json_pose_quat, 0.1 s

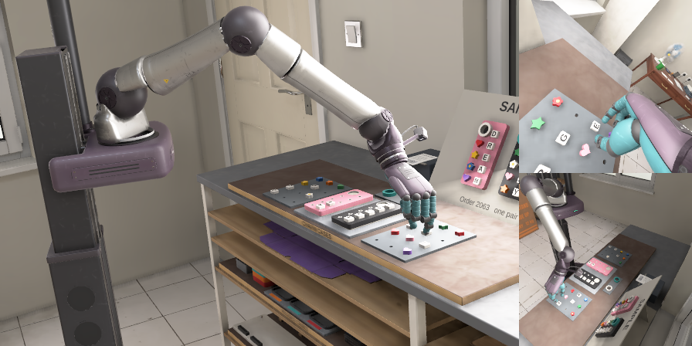R 647 -275 70, 0 0 -100, 34 -94 0, 13, tips 15 27 125, 15 66 126, 7 43 74, -10 40 66, -21 39 60. Base. Camera 145 -1604 639, 12 95 -29, 98 -16 -10
{"arm": {"position": [0.647, -0.275, 0.070], "rotation": [0.001, -0.985, -0.171, 0.002], "gripper": 0.013, "thumb": [0.015, 0.027, 0.125], "index": [0.015, 0.066, 0.126], "middle": [0.007, 0.043, 0.074], "ring": [-0.010, 0.040, 0.066], "little": [-0.021, 0.039, 0.060]}, "base": [0.000, 0.000, 0.000]}

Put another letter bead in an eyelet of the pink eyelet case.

{"arm": {"position": [0.653, -0.286, 0.050], "rotation": [-0.002, -0.985, -0.171, -0.001], "thumb": [0.015, 0.026, 0.125], "index": [0.015, 0.066, 0.125], "middle": [0.006, 0.043, 0.073]}}
